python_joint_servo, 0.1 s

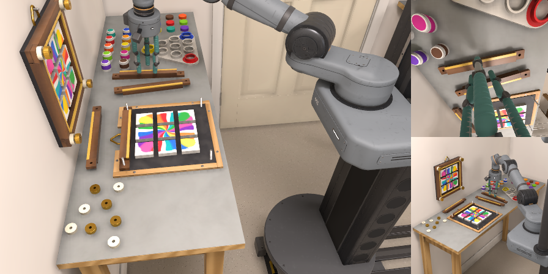R joints 39 -5 63 44 -23 82 5, 619 -393 47, 7 -4 -100, -89 -46 -4, 47. Torso joints 700. Camera 544 667 700, -9 -72 -69, -99 12 0
arm.servo_j([0.686, -0.092, 1.105, 0.760, -0.400, 1.423, 0.095])
arm.gripper.move(0.047)
torso.move(0.700)

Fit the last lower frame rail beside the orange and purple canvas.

arm.servo_j([0.692, -0.098, 1.094, 0.795, -0.390, 1.392, 0.104])
